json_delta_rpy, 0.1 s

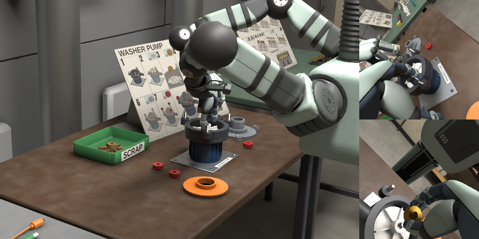R 427 -5 159, -1 -2 -100, -100 8 1, 20, tips 12 23 104, 20 55 105, 5 56 104, -9 36 46. L 364 125 153, -1 -1 -100, -23 97 -1, 60, tips 12 -3 105, 20 -76 106, 5 -76 106, -8 -34 56. Base. Camera -331 1405 643, 49 -81 -32, -85 -53 3

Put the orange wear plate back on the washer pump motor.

{"right": {"position": {"x": -0.8, "y": 2.0, "z": -9.2}, "grip": 0.06}, "left": {"position": {"x": -8.3, "y": 12.5, "z": -18.2}, "rotation": {"roll": -0.4, "pitch": -0.2, "yaw": -3.8}}}
